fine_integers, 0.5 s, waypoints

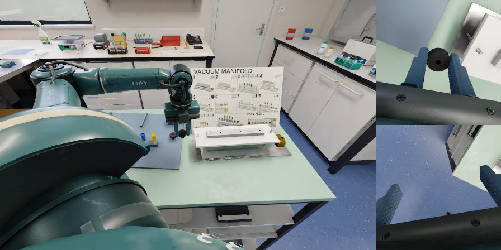R 397 -126 442, 0 0 -100, 0 100 0, 110. L 355 384 127, 0 0 -100, 85 -53 0, 29. Base. Head 47 40. Camera 87 63 514, 52 56 -64, 74 -68 0
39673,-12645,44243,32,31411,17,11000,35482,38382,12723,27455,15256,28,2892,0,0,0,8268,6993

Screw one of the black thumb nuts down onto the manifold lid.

39685,-12649,44237,32,31416,22,11000,40215,36422,14912,18105,25681,14,42,-8,-9,0,8245,6989
